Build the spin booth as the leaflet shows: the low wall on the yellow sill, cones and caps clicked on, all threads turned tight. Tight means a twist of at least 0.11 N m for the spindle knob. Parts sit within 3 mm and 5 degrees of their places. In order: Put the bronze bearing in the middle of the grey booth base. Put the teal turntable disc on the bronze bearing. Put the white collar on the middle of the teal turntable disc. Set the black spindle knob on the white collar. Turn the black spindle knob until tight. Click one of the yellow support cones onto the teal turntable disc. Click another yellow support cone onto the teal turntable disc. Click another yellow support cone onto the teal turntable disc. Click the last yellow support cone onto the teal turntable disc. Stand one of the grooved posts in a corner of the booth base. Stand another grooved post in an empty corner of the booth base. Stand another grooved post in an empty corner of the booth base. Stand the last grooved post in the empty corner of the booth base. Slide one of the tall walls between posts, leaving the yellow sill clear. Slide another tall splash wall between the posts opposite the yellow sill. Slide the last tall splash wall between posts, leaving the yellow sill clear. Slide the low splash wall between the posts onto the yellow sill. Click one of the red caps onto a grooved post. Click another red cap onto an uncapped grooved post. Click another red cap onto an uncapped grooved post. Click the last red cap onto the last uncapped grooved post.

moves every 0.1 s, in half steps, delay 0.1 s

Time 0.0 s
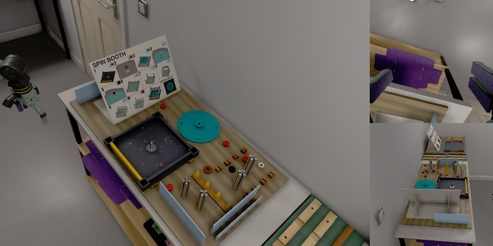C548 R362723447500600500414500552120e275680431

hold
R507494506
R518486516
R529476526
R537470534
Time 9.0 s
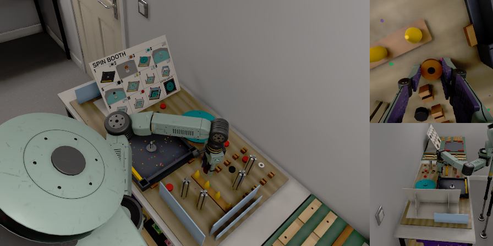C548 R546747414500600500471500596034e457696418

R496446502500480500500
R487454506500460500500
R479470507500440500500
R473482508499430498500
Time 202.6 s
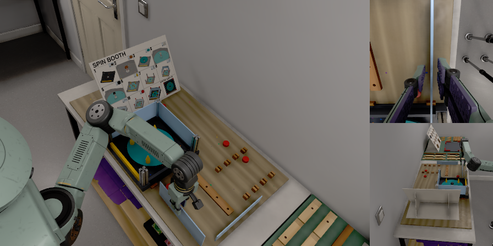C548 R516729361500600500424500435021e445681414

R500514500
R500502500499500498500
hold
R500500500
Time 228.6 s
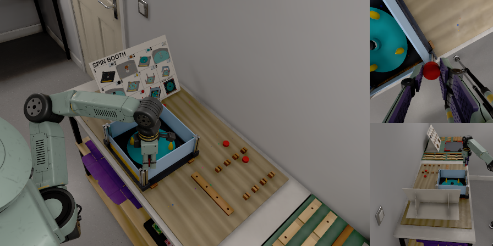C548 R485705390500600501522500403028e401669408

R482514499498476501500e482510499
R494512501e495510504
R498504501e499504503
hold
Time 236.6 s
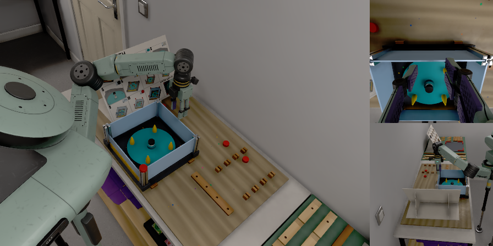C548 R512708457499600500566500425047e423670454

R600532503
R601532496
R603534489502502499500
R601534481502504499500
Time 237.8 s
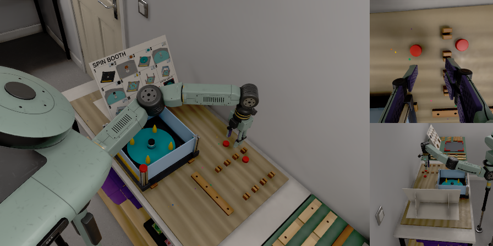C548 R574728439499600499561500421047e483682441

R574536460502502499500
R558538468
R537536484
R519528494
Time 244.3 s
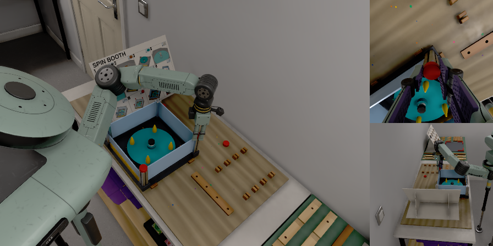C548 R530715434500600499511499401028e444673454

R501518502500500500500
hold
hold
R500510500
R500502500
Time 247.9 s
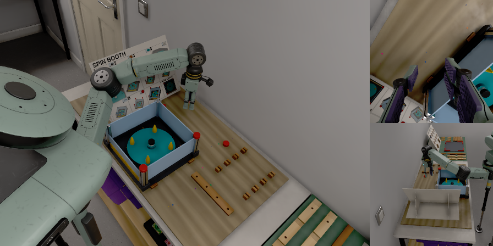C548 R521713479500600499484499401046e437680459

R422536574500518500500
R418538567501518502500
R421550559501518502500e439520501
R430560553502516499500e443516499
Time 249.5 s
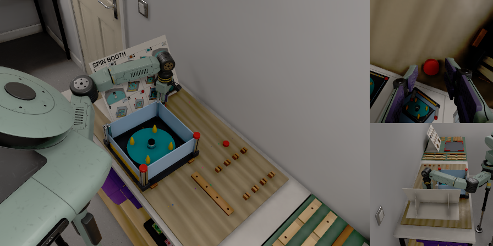C548 R492745504500600500461500408046e414695462

R499516498
hold
hold
hold
R500500500501500497472
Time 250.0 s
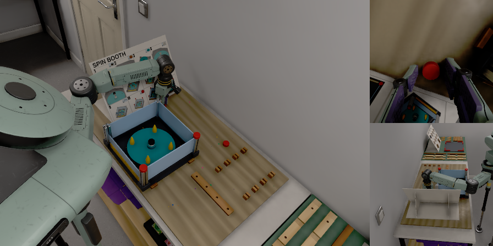C548 R492747504500600500461500408046e413697462

hold
R500500500500500500500
hold
hold
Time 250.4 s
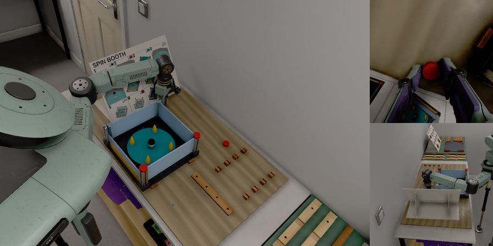C548 R492747504501600500461500408031e412697462

hold
hold
hold
hold
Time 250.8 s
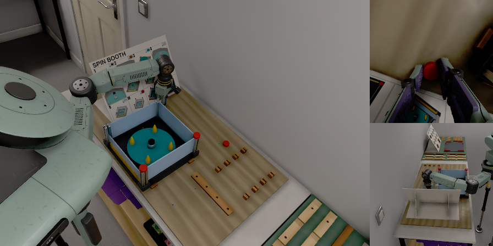C548 R492747504500600500461500408028e412697462

hold
R500486500
R500468500500502500500
R500444500500508500500
R500424500500514500500
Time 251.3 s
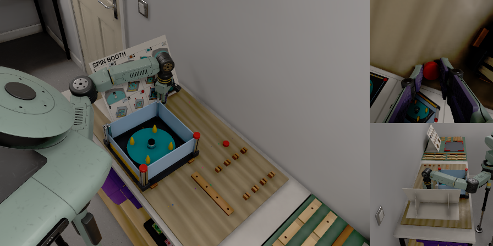C548 R492743504501600500459500409028e413695462

R500406500500520500500
R498398496500526500500
R497398488500538500500
R496402477499550503500
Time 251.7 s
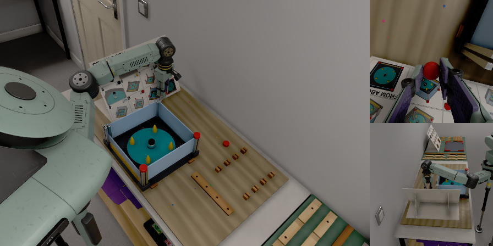C548 R492723504501600500444501417027e416687460

R493420470499558503500
R492440462500564500500
R490462458500568500500
R489478455498570501500
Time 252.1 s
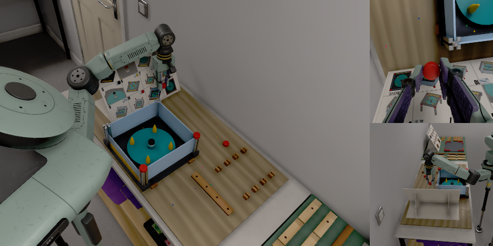C548 R490707497501600500414501449028e416680457

R489488455498570501500e475486489
R489494457498568501500e475486489
R491498460498560501500e480500496
R492508468498550501500e483512501
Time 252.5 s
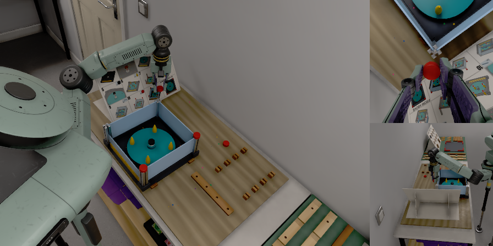C548 R488704487500600500400500499028e411677455

R495516478498536501500e485510500
R496518486498524501500e488502497
R499512494
hold
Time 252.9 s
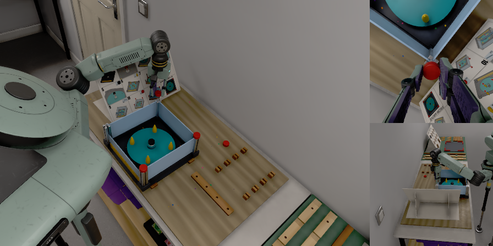C548 R487707483500600499403500523028e408679455

R500500500500500500500
hold
R500502500
R500512500
R500522500
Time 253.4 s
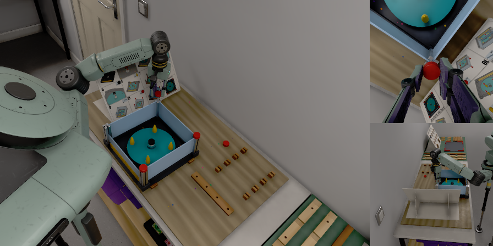C548 R487707483500600499403500523028e407679455

R500524500
R500520500
R500516500
R500514500
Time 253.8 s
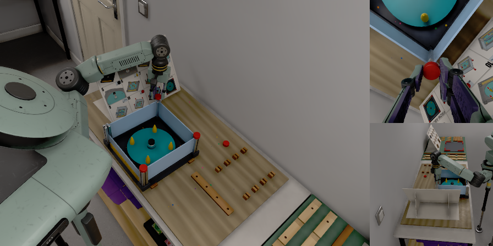C548 R487712483500600499403500523028e406681456

R500512500
R498512501
R498512501
R500514500
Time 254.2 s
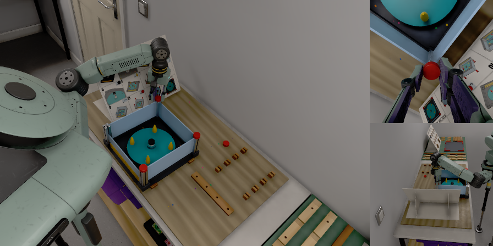C548 R487715483500600499403500523028e406683456

R500514500
R500518500500500500500
hold
hold
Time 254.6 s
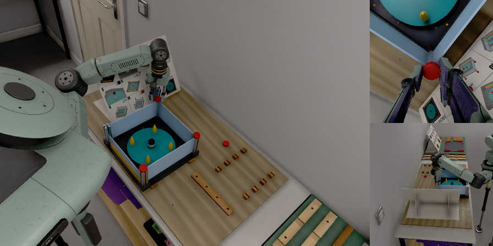C548 R487715483500600500403500523028e405683456

R501508502
R501500502
R500494500
R500488500
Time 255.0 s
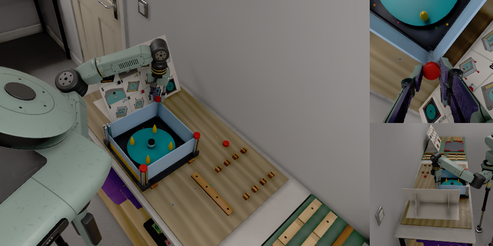C548 R487715483500600499403500523027e405683456

hold
hold
hold
R499502498
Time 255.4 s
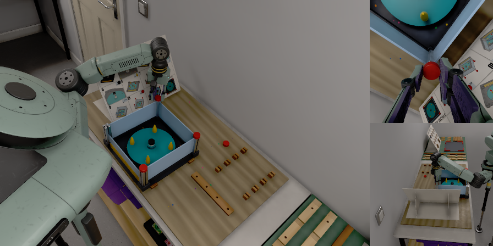C548 R487714483500600499403500523027e406682456

R499506498
R500506500
R500502500500500500516
hold
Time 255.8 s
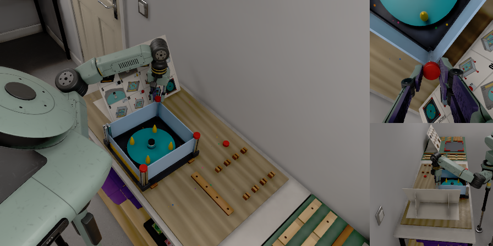C548 R487715483500600499403500523028e405683456

hold
hold
hold
hold
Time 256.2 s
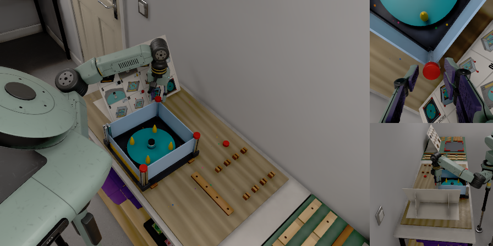C548 R487715483500600500403500523044e405683456

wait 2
R500480500
R502458499500500500503
R511448495500498500500
R526450490500496500500
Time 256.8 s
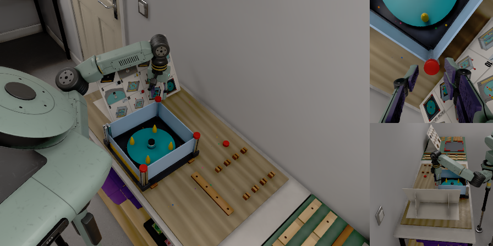C548 R487709483500600499403500523046e406681456

R551472482500492500500
R575496473500488500500
R590520466500486500500
R596534464500486500500
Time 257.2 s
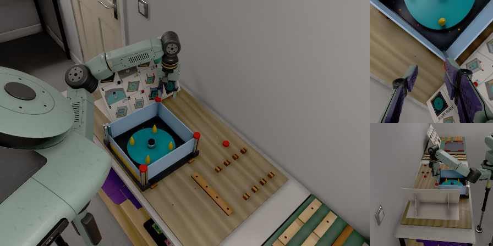C548 R499705478500600499401500516047e416676456

R599542462500486500500
R596542466502486499500
R596542466501486497500
R596542464501486497500
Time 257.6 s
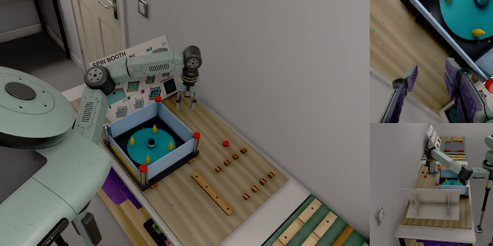C548 R520713470499600500400499506047e432677457

R597544463500484500500
R596542464500486500500
R599544462501486497500
R598544465501486497500
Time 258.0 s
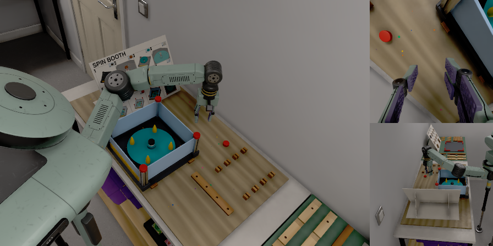C548 R541723462499600499400499495047e451680456

R596544464501486497500
R594544465501486497500
R583544470501488497500
R566544477502490499500
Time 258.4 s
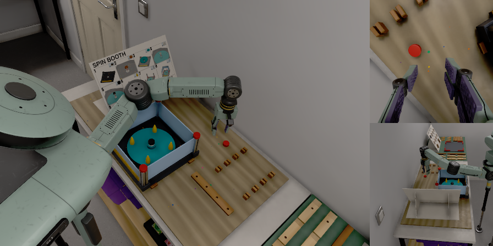C548 R561732454500600499401500484047e470685451

R540540487502492499500
R521532493
R506518499
hold
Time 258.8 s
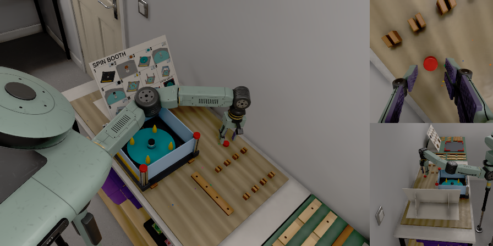C548 R569740451499600500402499480047e479689447

hold
R500518500
R501534502
R501538502
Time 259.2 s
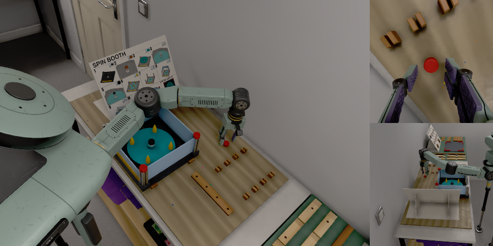C548 R569743451500600500402500480047e479690447

R500530500
R499516498
hold
R500500500
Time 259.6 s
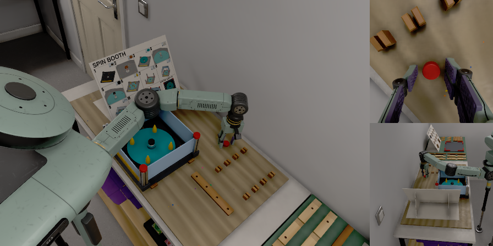C548 R569748451500600500402500480047e479693448

hold
R500500500500500500471
hold
hold
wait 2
